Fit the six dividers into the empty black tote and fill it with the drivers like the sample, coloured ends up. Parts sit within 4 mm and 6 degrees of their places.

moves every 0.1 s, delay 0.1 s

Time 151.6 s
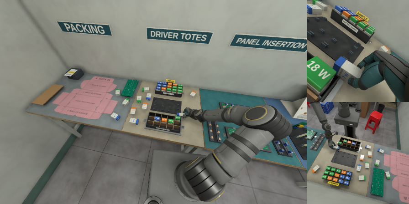C552 R563682360475597504516500599012t513522604i513556605m505536557e587574287

R516499498
R516500498m500500498
R515500498
R514501498
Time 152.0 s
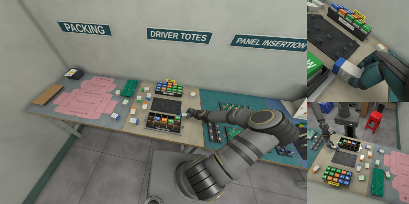C552 R568681359475597504516500599012t513522604i513556605m506536555e590575284

R512503499t501505499i501495499m500501499
R508503499t500502500i500498500m500501500
Rt500499500i500501500m500500501
Rt500499500i500501500
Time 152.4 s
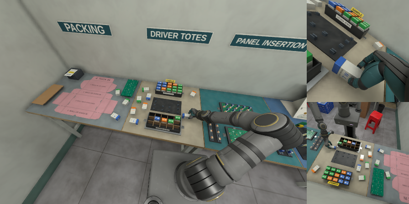C552 R572682358475597504516500599013t513521604i513556605m506537553e592576282

Rt500498500i500502500
Rt500497500i500502500
Rt500497500i500503500
Rt500497500i500503500m500500503
Ri500503500m500500505
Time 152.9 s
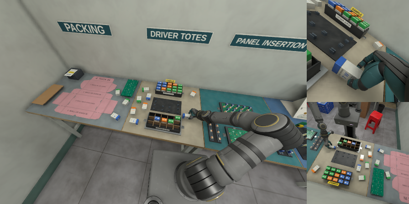C552 R573682358475597504516500599017t513518604i513559605m506537554e592576282

Rt500498500m500500505
Rm500500505
Ri500501500
R500498500
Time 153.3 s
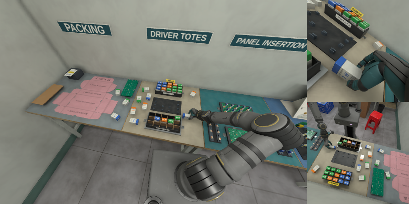C552 R573682358475597504516500599020t512516604i513562605m506536560e592576282

R500491500
R497483501499499498500t500499500i500501500m500500501
R485481502498499491500
R471484504497499482500e434460530
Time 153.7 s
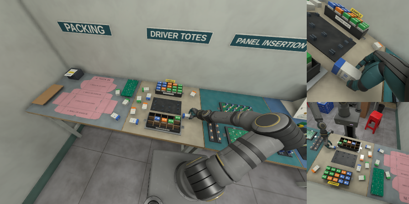C552 R573680358475597504516500599021t512516604i513563605m506536562e591574281

R466489506497500479500e423464534
R472492506498501482500
R484495504499501489500
R493498501
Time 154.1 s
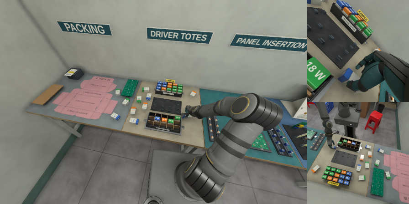C552 R564675360496600500515500599022t512515604i513564605m505536562e569562291

hold
hold
hold
R500508500
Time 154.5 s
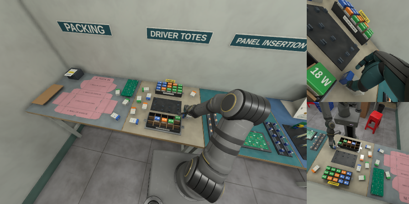C552 R562675360500600500516500599022t512515604i513564605m505536562e564561292

R500516500500499500500t501503500i500498500
R501522499t501502500
R501522499t500502500m500500499
R500515500t500503500i500497500m499500500
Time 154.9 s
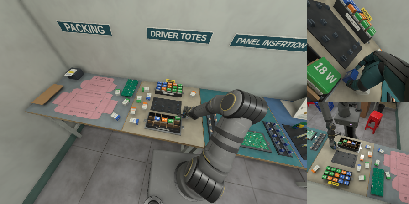C552 R562680360500600500515500599020t513517604i513562605m505536562e566564295

Rt500502500i500499500m500500499
Ri500499500m500500501
Rt500501500i500498500m500501500
Rt500501500m500500499
Rt500504500i500496500m500501500
Rt500504500i500496500m500500501
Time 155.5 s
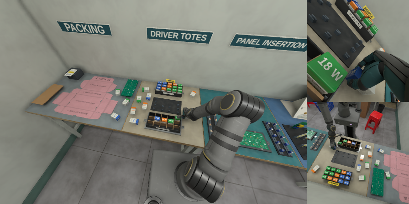C552 R562683360500600500515500599016t513519604i513559605m505537562e568567297

Rt500504500i500496500m500500501
Rt500501500i500499500
R501498500t500501500i500499500m500500499
R501490500m500500498
R501479500t500503499i500497499
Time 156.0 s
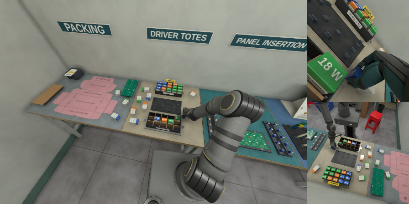C552 R562683360500600500515500599013t513521605i513558605m505537562e568567297

R500465500m500500498
R498455500500500501500
R492451499500500505500
R483453499501501510500
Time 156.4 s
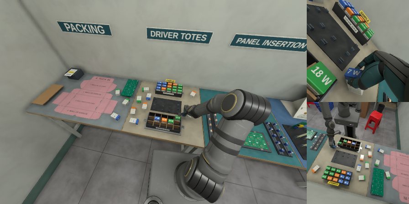C552 R562673360500600500515500599013t513521604i513557605m505537560e563560291

R468464499501501514500
R454476499502501516500
R444486499502501516500
R441491499503502516500
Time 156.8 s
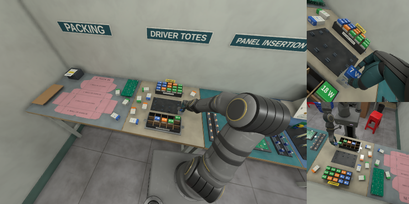C552 R552659360486599502516500599013t513521604i513557605m505537560e560553282

R440492499503502516500
R441493499503502517500
R441493499503501517500
R441493499503501516500
